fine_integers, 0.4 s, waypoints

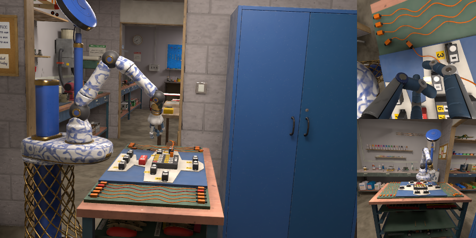R 406 241 144, -23 35 -91, 87 -34 -35, 33, tips 0 29 102, 20 11 146, -20 11 147. Base. Camera 1235 -1592 555, -34 93 -15, 93 35 4
40562,24147,14358,-22732,-14837,5,3346,0,2861,10222,1987,1125,14636,-1977,1125,14656,0,0,0

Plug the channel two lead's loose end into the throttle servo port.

36092,28546,10557,-25394,-8396,1731,3325,0,2851,10228,1950,1121,14599,-1922,1102,14572,3,-10,-2
